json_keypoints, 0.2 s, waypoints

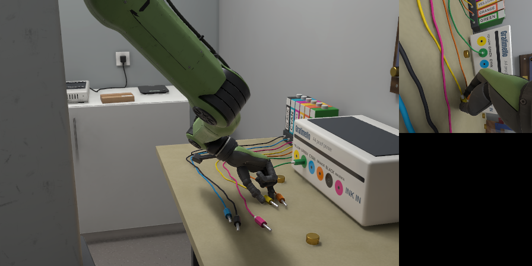R 174 -605 13, -66 -8 -75, 12 -99 1, 3, tips 14 34 124, 15 62 126, 7 44 74, -10 40 65. Base. Camera -643 -54 461, 87 -40 -28, -42 -91 -1
{"arm": {"points": [253.8, -595.2, 102.5, 173.1, -593.8, 12.9, 175.8, -616.9, 13.2], "thumb": [14.4, 34.4, 124.2], "index": [15.3, 61.8, 125.5], "middle": [6.5, 43.5, 73.6], "ring": [-10.0, 40.4, 65.2]}, "base": [0.0, 0.0, 0.000]}

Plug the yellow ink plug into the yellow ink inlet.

{"arm": {"points": [253.2, -595.2, 101.6, 172.8, -595.1, 12.0, 175.1, -614.9, 12.1], "thumb": [16.3, 45.4, 120.6], "index": [17.3, 48.3, 121.0], "middle": [6.5, 43.5, 70.7], "ring": [-10.0, 40.4, 63.0]}, "base": [-0.1, 0.0, 0.000]}
